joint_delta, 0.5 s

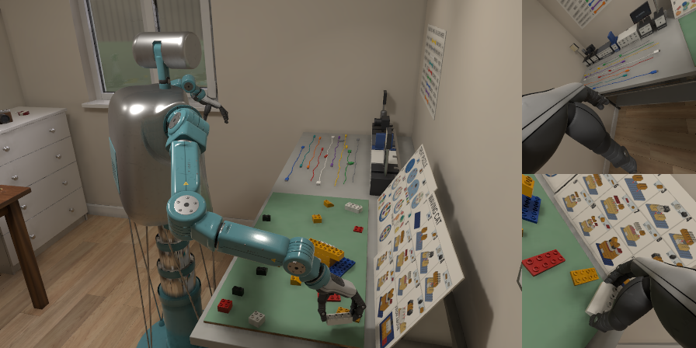R joints -37 54 40 75 80 -42 -23, 262 -697 59, 0 0 -100, 94 -34 0, 58, tips 15 11 125, 24 84 125, 7 84 125. L joints -52 69 67 130 73 -69 22, 350 446 276, 0 0 -100, -100 0 0, 96, tips 15 12 123, 21 -106 124, 4 -106 125. Torso joints 383. Base. Camera -228 -1336 781, 38 84 -39, 90 -43 -3

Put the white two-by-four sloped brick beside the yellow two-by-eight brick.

R426392554844135376997485t502529495i499486498m500486497 L500501499500500500501500 B500500500
